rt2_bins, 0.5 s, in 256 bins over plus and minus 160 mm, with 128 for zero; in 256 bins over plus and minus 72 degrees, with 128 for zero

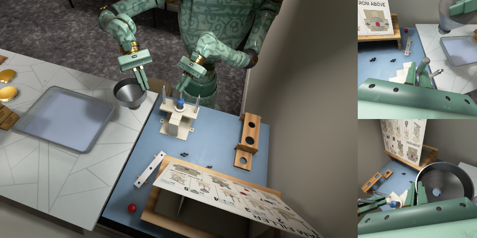R 569 -315 368, 67 37 -64, 48 -88 0, 5. L 501 -183 291, 60 -48 -64, -63 -78 -1, 9. Base. Camera 1012 -210 875, -52 4 -85, -1 100 5

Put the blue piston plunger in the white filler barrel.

0 128 128 128 128 128 128 255 128 128 108 128 129 127 254 128 128 128
